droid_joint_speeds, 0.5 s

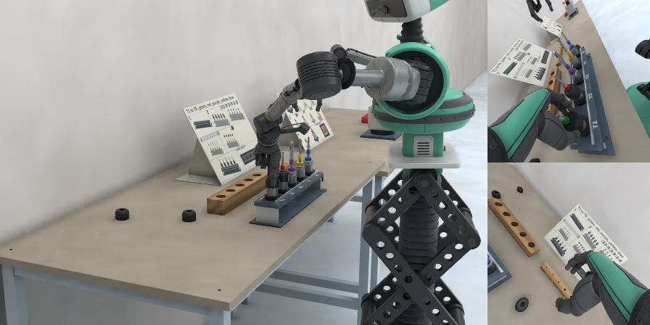R joints 129 118 -114 129 78 -70 9, 356 -420 1061, 0 1 -100, 100 9 0, 58, tips 15 10 124, 24 83 125, 6 83 125, -10 40 66, -22 40 59. L joints 107 47 -127 113 112 -29 -35, 399 71 928, 0 0 -100, -16 99 0, 35, tips 16 -20 125, 24 -69 125, 6 -70 126, -10 -43 56, -22 -42 51. Torso joints 322. Base. Camera 86 2038 1473, 19 -95 -24, -98 -20 0

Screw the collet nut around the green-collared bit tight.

[-0.01, 0.00, -0.02, 0.00, -0.01, 0.01, 0.01, 0.39, 0.000, 0.000, 0.000, 0.000, 0.000, 0.000, 0.000, 0.000, 0.000, 0.000, 0.000, 0.000, 0.000, 0.000, 0.000, -0.50, -0.42, 0.60, -0.78, 0.47, -1.37, -1.88, 0.79, 0.001, -0.012, -0.004, -0.002, 0.007, -0.001, 0.000, 0.007, -0.003, 0.000, 0.000, 0.000, 0.000, 0.000, 0.000, 0.006, 0.000, 0.000, 0.000]
